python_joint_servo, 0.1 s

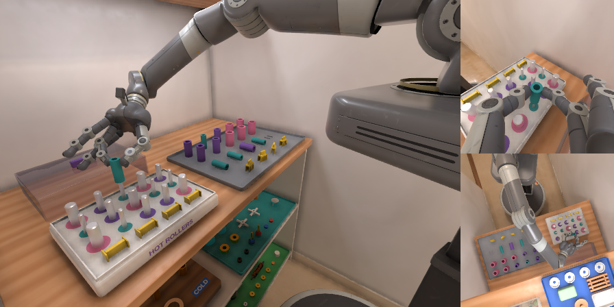R joints -21 78 26 50 -6 102 -71, 475 503 149, -74 44 -51, 49 87 5, 16, tips 0 -23 175, 30 96 176, 0 17 177, -30 96 176. Torso joints 862. Base. Camera -97 494 392, 79 -44 -43, -49 -87 -2
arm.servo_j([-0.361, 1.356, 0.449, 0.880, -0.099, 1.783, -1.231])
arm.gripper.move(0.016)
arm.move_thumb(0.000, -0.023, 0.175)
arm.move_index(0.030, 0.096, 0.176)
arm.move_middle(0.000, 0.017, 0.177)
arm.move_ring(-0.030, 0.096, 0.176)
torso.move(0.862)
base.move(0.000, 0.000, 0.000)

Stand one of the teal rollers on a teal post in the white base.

arm.servo_j([-0.368, 1.396, 0.446, 0.849, -0.103, 1.778, -1.240])
arm.gripper.move(0.002)
arm.move_thumb(0.000, -0.011, 0.170)
arm.move_middle(0.000, -0.001, 0.170)
